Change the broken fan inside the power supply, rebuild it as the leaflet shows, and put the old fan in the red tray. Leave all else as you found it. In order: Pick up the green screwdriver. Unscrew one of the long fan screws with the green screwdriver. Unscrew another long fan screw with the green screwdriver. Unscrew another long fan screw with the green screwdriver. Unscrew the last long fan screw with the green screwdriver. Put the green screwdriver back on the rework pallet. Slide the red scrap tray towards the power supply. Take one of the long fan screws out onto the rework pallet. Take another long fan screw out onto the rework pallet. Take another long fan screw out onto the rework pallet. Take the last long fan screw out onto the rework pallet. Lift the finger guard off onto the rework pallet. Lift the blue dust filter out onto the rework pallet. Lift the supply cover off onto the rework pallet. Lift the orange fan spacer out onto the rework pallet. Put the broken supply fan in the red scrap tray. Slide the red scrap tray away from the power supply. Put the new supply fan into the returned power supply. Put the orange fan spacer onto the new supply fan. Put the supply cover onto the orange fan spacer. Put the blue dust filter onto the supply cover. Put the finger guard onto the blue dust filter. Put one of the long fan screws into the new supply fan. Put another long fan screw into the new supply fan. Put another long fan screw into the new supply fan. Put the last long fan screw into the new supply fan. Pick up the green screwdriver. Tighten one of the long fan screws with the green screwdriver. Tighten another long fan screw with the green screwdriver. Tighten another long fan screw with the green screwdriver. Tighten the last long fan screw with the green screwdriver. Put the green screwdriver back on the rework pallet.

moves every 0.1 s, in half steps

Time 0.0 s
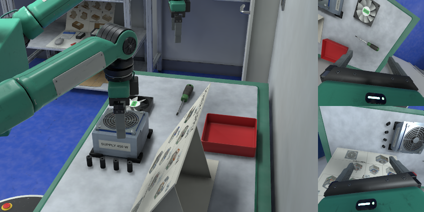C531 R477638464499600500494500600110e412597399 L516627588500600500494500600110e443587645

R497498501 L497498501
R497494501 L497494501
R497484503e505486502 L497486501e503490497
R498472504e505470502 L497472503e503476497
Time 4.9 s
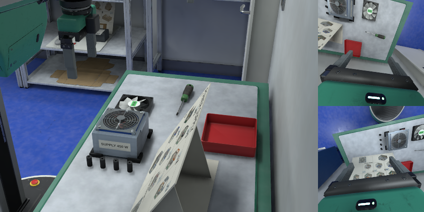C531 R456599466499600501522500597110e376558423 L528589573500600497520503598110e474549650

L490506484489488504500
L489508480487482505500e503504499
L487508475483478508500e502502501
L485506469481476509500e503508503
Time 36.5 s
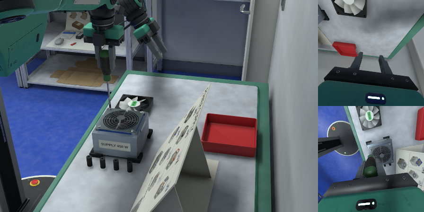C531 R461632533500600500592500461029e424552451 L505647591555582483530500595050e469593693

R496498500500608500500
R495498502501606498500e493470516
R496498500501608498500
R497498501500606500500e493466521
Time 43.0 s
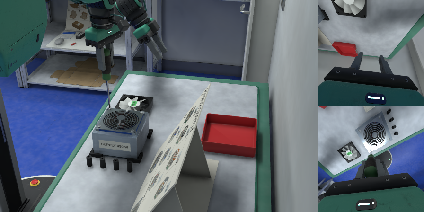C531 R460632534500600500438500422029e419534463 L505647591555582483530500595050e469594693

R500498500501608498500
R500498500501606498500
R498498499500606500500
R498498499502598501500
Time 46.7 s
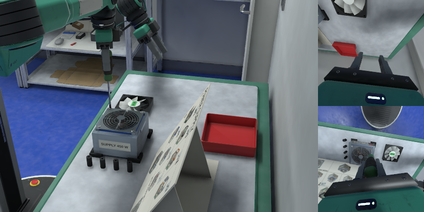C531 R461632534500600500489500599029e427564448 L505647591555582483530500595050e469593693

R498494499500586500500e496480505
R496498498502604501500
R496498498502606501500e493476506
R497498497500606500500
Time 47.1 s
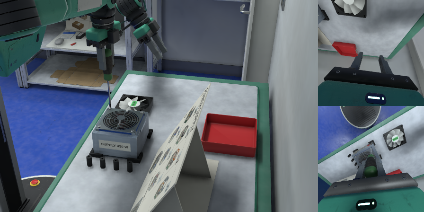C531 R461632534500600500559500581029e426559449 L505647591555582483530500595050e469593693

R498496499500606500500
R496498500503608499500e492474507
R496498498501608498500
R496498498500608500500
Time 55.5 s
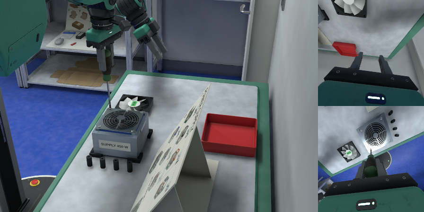C531 R461633534500600500460500408029e419536462 L505647591555582483530500595050e469593693

R496504498500390500500
R497504497500390500500e515542476
R497504497500392500500
R496504498498390499500
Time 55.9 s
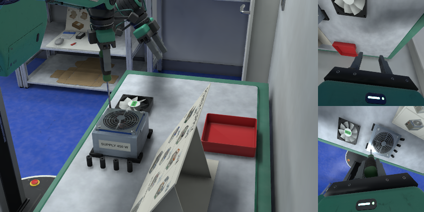C531 R461633534501600500540500408029e422544456 L505647591555582483530500595050e469593693

R496504498498390499500
R499504497499392502500e512536483
R499504497499392502500
R497504497500390500500
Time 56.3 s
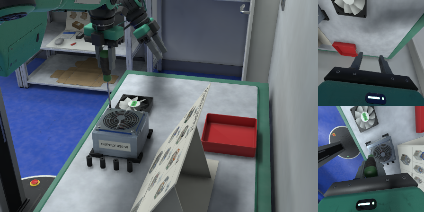C531 R461633534500600500594500467029e424551453 L505647591555582483530500595050e469593693

R497504497500392500500e508532486
R497504497498390499500
R498504499498390499500
R499504497498392499500e508530493
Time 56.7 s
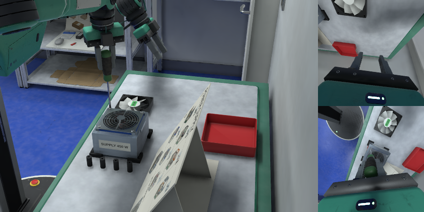C531 R461633534500600500593500537029e426557450 L505647591555582483530500595050e469593693

R499504497498390499500
R499504497498390499500
R499504497498390499500e509526495
R499504497500392500500
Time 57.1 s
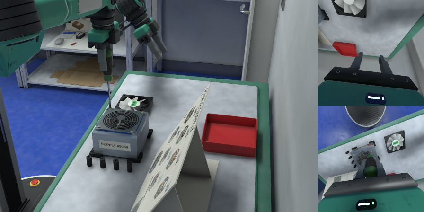C531 R461633534500600500526500597029e427563448 L505647591555582483530500595050e469593693

R498504499498398499500
R498504499498438499500
R498504499500476500500e502504501
hold
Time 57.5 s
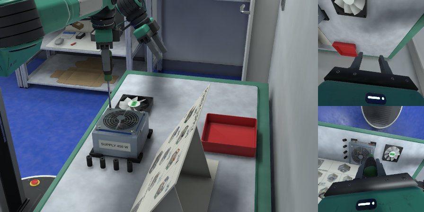C531 R461632534500600500489500599029e428565448 L505647591555582483530500595050e469593693

hold
R498492499
R499484497500504500500
R503484497500530500500
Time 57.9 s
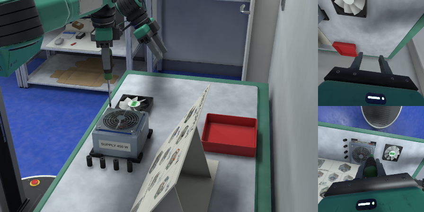C531 R461631533500600500493500600029e427565448 L505647591555582483530500595050e469593693

R508492497500558500500
R512498497500578500500e499484506
R514498498501590498500e499480508
R515498496501596498500e499482508
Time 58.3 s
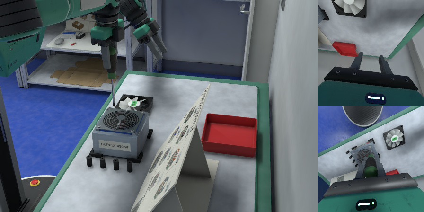C531 R464630533500600500552500585029e427561449 L505647591555582483530500595050e469593693

R515498496502598501500e499482508
R515498496502598501500e499482508
R513498495500598500500e500482511
R515498496501596498500e500482511
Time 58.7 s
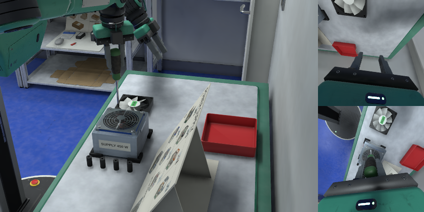C531 R468630532500600500596500527029e426557451 L505647591555582483530500595050e469593693

R515498496501596498500e500480511
R515498496500598500500e501480513
R515496496500598500500e500480515
R515498496500598500500e500480515
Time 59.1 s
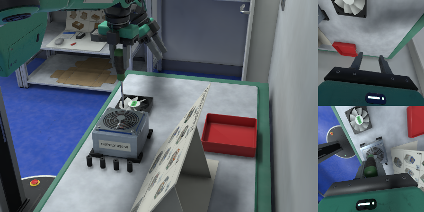C531 R472630531500600500592500462029e426552454 L505647591555582483530500595050e469593693

R515498496501596498500e500478515
R513498495501598498500e500478515
R513498495501598498500e499478517
R515498496500596500500e501478522
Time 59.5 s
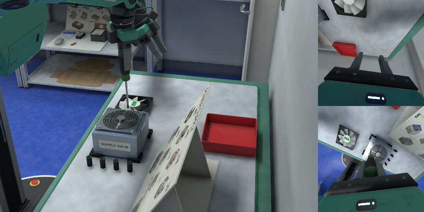C531 R475631530500600500542500409029e425546457 L505647591555582483530500595050e469593693

R517496497502598501500e501476522
R515498496502598501500e501476522
R515498496501598498500
R513498495500596500500
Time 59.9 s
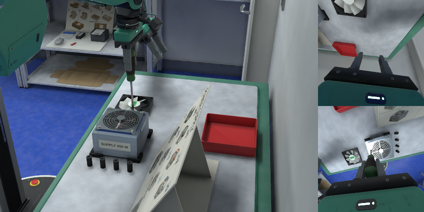C531 R480631529500600500461500408029e425541462 L505647591555582483530500595050e469593693

R515496496500598500500
R515498496500598500500
R515498496500596500500e506494516
R515498496500596500500e507502510
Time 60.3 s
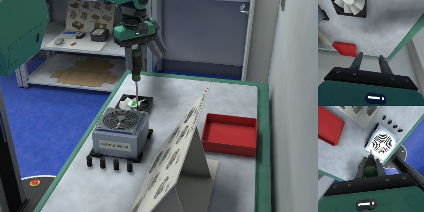C531 R484630529500600500409500459029e425536467 L505647591555582483530500595050e469593693

R513500495500590500500e510510502
R511498496501572498500e507506503
R506498496501552498500
R501498498500528500500
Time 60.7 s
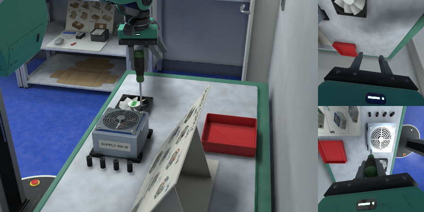C531 R486631528501600500400501507029e425536468 L505647591555582483530500595050e469593693

hold
R498498499500502500500
hold
hold
hold
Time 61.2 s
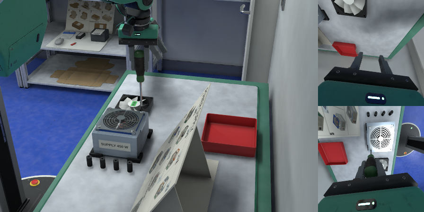C531 R487631528500600500400500509029e425536469 L505647591555582483530500595050e469593693

R496502500
R496508500500498500500
R497512501
R498514499500492500500
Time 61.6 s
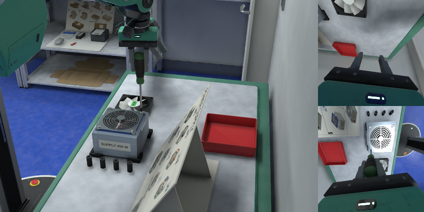C531 R486633528500600500400500507029e426537469 L505647591555582483530500595050e469593693

R496508498500454500500
R496504498500414500500
R497504497500396500500
R497504497500392500500
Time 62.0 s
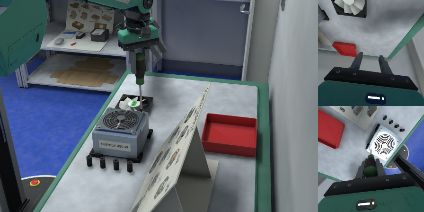C531 R486633528500600500415500447029e428543465 L505647591555582483530500595050e469593693

R497504497500394500500e510536478
R498504499500392500500
R498504499500390500500
R496502498500392500500
